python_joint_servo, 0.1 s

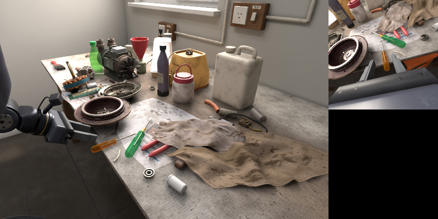R joints 31 66 119 150 59 -3, 467 -136 79, 81 0 -58, 0 -100 0, 49. Torso joints 570. Base. Camera 348 -702 461, 50 71 -49, 82 -58 0
arm.servo_j([0.544, 1.151, 2.074, 2.625, 1.024, -0.049])
arm.gripper.move(0.049)
torso.move(0.570)
base.move(0.000, 0.000, 0.000)

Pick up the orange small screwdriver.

arm.servo_j([0.578, 1.288, 2.048, 2.611, 1.240, -0.114])
arm.gripper.move(0.046)
